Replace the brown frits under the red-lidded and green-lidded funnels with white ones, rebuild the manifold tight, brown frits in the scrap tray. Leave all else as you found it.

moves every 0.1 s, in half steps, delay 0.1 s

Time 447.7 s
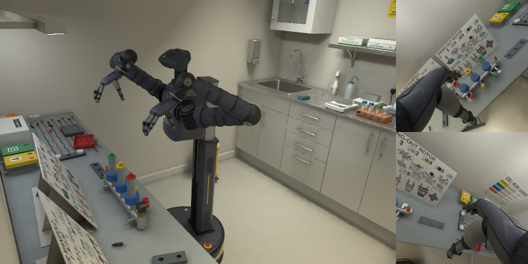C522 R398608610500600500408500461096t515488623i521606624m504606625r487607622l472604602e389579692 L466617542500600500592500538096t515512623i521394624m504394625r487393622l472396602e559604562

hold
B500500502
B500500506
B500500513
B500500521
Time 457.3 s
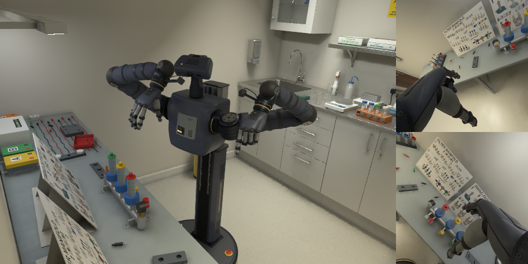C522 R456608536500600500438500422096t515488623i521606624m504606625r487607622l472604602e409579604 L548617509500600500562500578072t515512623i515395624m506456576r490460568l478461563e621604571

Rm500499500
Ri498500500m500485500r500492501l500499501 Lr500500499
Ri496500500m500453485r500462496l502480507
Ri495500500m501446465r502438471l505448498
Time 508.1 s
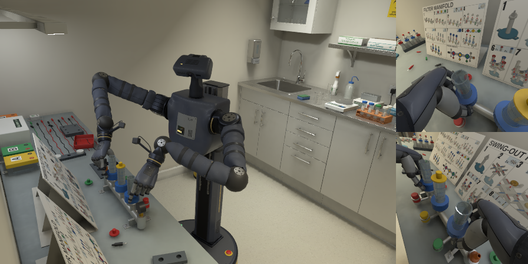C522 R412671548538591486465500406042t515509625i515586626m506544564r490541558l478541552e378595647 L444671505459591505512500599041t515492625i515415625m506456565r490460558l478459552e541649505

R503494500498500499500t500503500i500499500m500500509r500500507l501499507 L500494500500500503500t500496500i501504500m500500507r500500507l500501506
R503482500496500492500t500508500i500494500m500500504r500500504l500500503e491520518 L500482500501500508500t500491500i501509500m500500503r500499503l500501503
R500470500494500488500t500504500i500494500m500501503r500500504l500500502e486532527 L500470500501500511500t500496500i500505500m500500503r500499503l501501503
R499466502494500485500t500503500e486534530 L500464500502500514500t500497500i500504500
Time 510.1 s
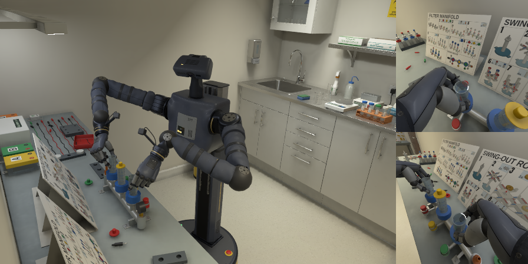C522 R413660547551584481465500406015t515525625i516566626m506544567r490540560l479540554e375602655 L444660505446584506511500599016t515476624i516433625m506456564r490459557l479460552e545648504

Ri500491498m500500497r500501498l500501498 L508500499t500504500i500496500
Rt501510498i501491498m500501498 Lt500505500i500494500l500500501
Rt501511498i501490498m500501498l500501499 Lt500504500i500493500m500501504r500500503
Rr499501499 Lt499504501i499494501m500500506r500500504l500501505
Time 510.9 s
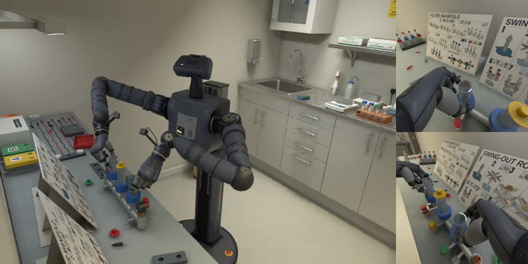C522 R413660547551584481465500406016t515525624i515566626m506545563r490542556l478542551e375602655 L445661505446584506511500599024t515480624i515426625m506456573r491460564l478461559e546648504

Rm500500501r500501501l500500501 Lt500496500i500505500
Rt501510498i502490498r500500501 Lt500496500i500503500
Rt501511497 Lt500496500
Rr500500499l501500499 Lt500497499i500504499m500500499r500500499l501500499
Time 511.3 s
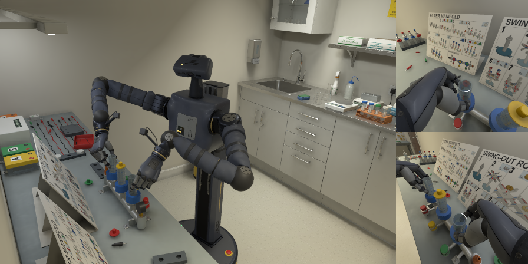C522 R413660547551584481465500406016t515525625i515566626m506545563r490543557l478542552e375602655 L445660505446584506511500599016t515476625i515432626m506457574r491460566l478461560e546648504

Rt500509498m500500499 Lt501493498i501508498m500500497r500500497l501499498
Lt501491498i501510497l501500497
Lm500500497r500500497l501500497
R500498500 L500498500t500490498i501510498m500500497r500500497
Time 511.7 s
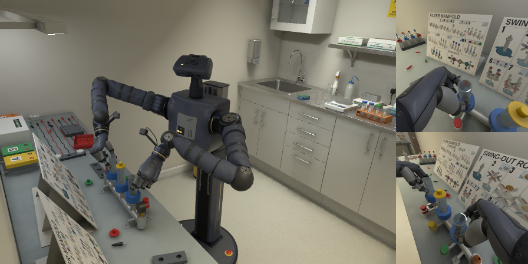C522 R413660547551584481465500406016t515525624i516566626m506545563r490543556l479542551e375602655 L445661505446584506511500599015t515475624i515434625m507457572r491460564l479461557e546648504

R500496500 L500494500t501490498m500500497r500500497l500500497
R500492500 L500492500m500500497r499500497
R500490500t501510498i501489497 L500490500
R500490500 L502492501m500500497r500499497l500499498
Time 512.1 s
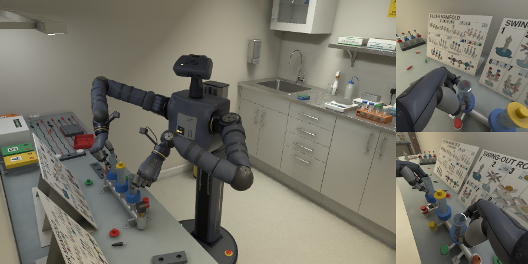C522 R413659547551584481465500406016t515525624i515566626m506545563r490543556l479542551e375602655 L445659505446584506511500599015t515475624i515434625m507457568r490460560l479461554e546648504

R500490500 L502492501
R500492500 L500492500m500500497r500499498l500499498
R500492500 L500492500
R500490503 L500490500
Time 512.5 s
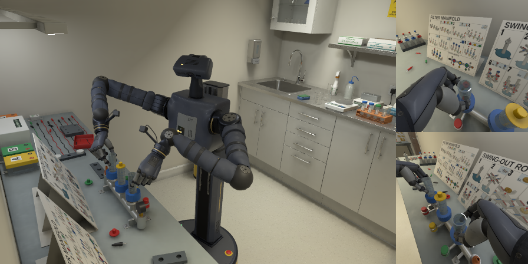C522 R413658547551584481465500406016t515525624i515566626m506545563r490543556l479542551e375602655 L445658505446584506511500599015t515475624i515434625m507457564r490459557l479460552e546647504

R502486501 L500486500t500490498m500499499r500499499l500499499
R502482501 L500482500
R500480500 L502480501
R500484500 L502482501m500499499r499498499l500499500e504484495
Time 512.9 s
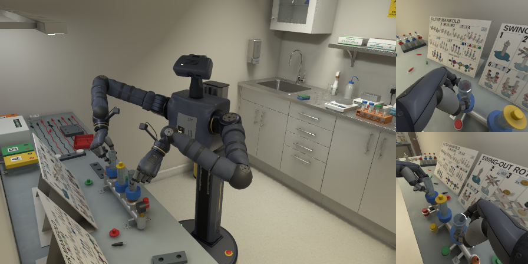C522 R413655547551584481465500406016t515525624i515566626m506545563r490543556l479542551e375601656 L445655505446584506511500599016t515475624i515434625m507456563r490459556l478459551e545646504

R500490500 Le502488497
hold
R500500500 L500500500500502500500
hold
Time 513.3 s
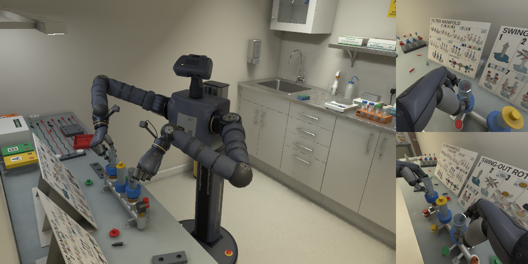C522 R413653547551584481465500406016t515525624i515566626m506545563r490543556l479542551e376601656 L445653505446584506511500599016t514475624i515434625m507455562r490457556l478458551e545644503

hold
hold
R497492485500502500500 L503482492500498500500
R493486464500506500500 L507468478
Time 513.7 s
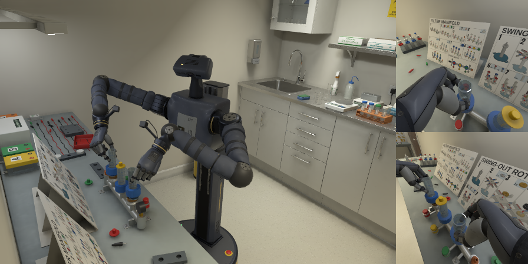C522 R413653547551584481465500407016t515525624i515566626m506545563r490543556l479542551e376601656 L445653505446584507512500599016t514475624i515434625m507455562r490457556l478458551e545644503

R488490432500512500500 L517466447500494500500
R484504408500514500500e513480416 L528476420500492500500
R484534408500514500500e515490410 L533488404499490502500
R485564422500514500500 L533502401500490500500
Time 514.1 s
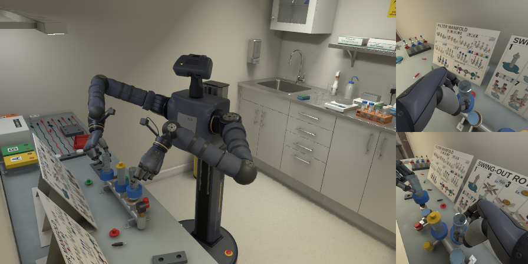C522 R410652531549584477457500410016t515525624i515566626m506545563r490543556l479542551e377598644 L449646492446584504507500600016t514475624i515434625m507455562r490457556l478458551e548641503

R489590450499510502500 L529524408500490500500
R493600477 L525546420499490502500
R496586492 L520572442
R498562496498502499500e493542487 L515590461500496500500
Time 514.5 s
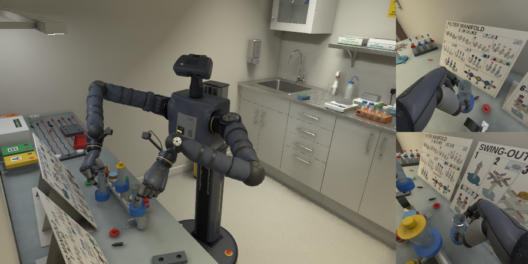C522 R408672522548584474453500412016t515525624i515566626m506545563r490543556l479542551e379602630 L455653473445584500500500600016t514475624i515434625m507455562r490457556l478458551e556642504

R500544497500502500500e492540494 L510598477e521530512
R498534499 L506592487e514528511
R499528502 L503572492499498502500e510524510
R500526503 L502552497
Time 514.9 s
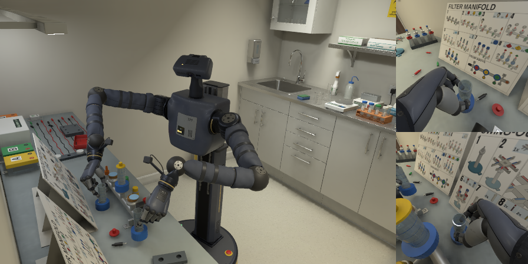C522 R408681521548584474452500412016t515525624i515566626m506545563r490543556l479542551e378610627 L457674468446584500499500600016t514475624i515434625m507455562r490457556l478458551e561649507

R499516502 L501536498
R500506500 L500530500
L500526500
Rt500508498i501492498 L500524500t501492498i501507498
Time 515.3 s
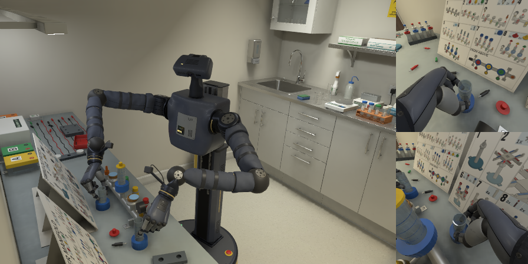C522 R408684521548584474452500413016t515525624i515566626m506545563r490543556l479542551e377612627 L457682468445584499498500600016t514475624i515434625m507455562r490457556l478458551e562653508

Rt500503500i500497500 L500514500500498500500t500497500i500502500
R500500500500498500500t500499500i500501500 Lt500501500i500499500
Rt500498500i500502500 Lt500502500i500498500
R500500500500500500500t500497500i500503500 Lt500503500i500497500
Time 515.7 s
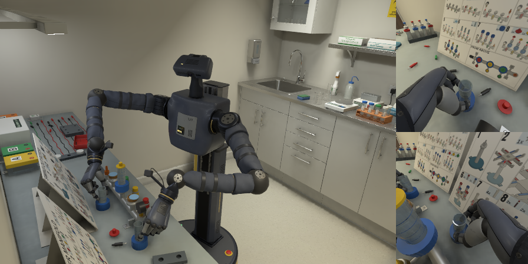C522 R408684521548584474452500412018t515523625i515567626m506545563r490543556l479542551e377612627 L457684467445584499497500600018t514477624i515432626m507455562r490457556l478458551e562654509

Rt500496500i500504500 L500500500t500504500i500496500
R499496502t500491500i500511500m500499505r500500503l500498504 L502498501t500509500i500490500m500501505r500502504l501502503
R491482505t500493500m500499506r500499504l500499503 L510484500t500507500m500502507r500501504l500501503
R481466511t500496500m500500506r500498507l500498505 L522466502t501504500m500502507r500502507l500501504
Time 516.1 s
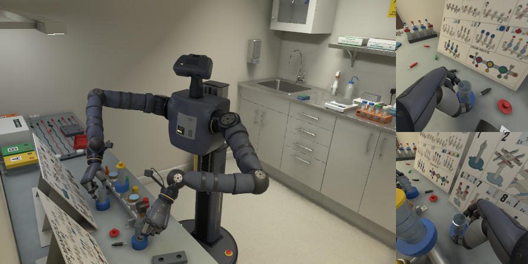C522 R407683521548584474452500412029t515516625i515576626m506544565r490543558l478541553e377612627 L457684468445584499498500600028t514483624i515424626m507456565r490458558l478459553e562654509

R474452517m500500506l500499503 L532450502m500500506r500500504
R469446519m500500505r500501503 L536444500m500500505r500500503
R472450516m500500504r500500502l500500502 L533450500r500500502l501502503
R478462511m500500502 L524462501500502500500r500500502l501502503
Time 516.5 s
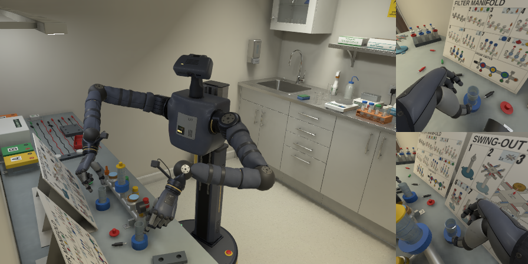C522 R402673525548584474452500412033t515514625i515580626m506544573r490542564l478539556e377607633 L464673468445584498497500600032t515485624i515421626m507457573r490459563l478460556e567650509

R488478506r500499502 L513478500r500500502l501501503
R496492502l501500502
Lr500501501
hold
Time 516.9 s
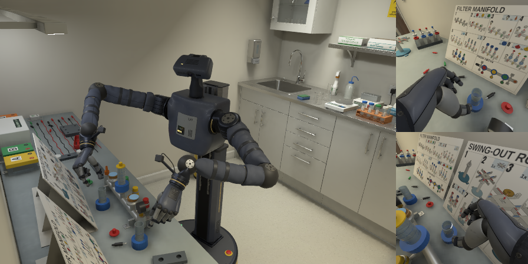C522 R399669526548584474452500412033t515514625i515580626m506544574r490541566l479539559e376606636 L467670468445584499498500600032t515486624i515421626m507457574r490459566l479461559e570647509

hold
Rt500497500i500504500
Rt500489501i500512501
Rt500481500i500520499
Rt500479498i500520497
Rt500485497
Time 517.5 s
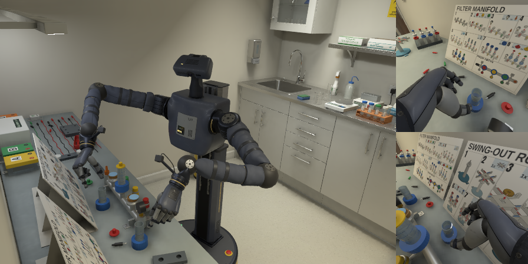C522 R399669526548584474452500412051t515503625i515593626m506544574r490541566l479539559e376606636 L467670468445584499498500600032t515486624i515421626m507457574r490460566l479461559e570647509

Rt500492498
Ri501502500
hold
hold
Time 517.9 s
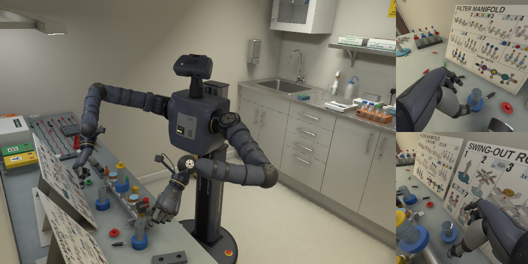C522 R399669526548584474452500412072t515488623i515606623m506544574r490541566l479539559e376606636 L466670468445584499498500600032t515486624i515421626m507457574r490460566l479461559e570647509

hold
hold
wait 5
R508488481502500504500t500506502i499498501
R520474459505500509500t500515502i499490502e523468452
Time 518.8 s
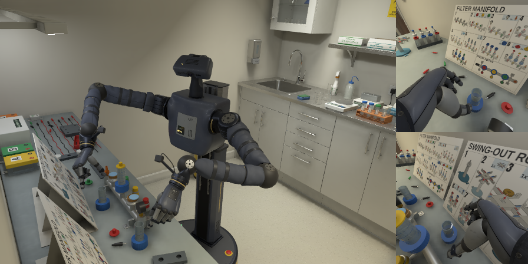C522 R399669526548584474452500412072t515488623i515606624m506544574r490541566l479539559e376606636 L466670468445584499498500600032t515485624i515421626m507457574r490460566l479461559e570647509

R541460433508498519500t501516498i500489501e542450421 Le501492498
R558454414512496527500t500511496i500487497e561444400
R582460412515496532500t500508491i500489492e582442387
R602474426517496536500t501511485i501486483e595450389
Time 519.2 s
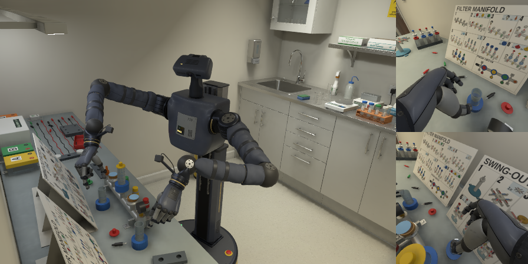C522 R409661510535592481454499411046t515506621i515589623m506544574r490541566l479539559e384598621 L466670468445584499498500600032t515485624i515421626m507457574r490460566l479461559e571646509

R618492451517496536500t501509493i500494495e594468404 L502500501
R624506476515496535500t499504499i500495497m500500498r500500499l500500499e593476418
R618520502514496531500t499500497i500499496m499500500r499500500l500499500e575490437
R600526518510496526500t499501497i500498497m500499500l500500499e559496455
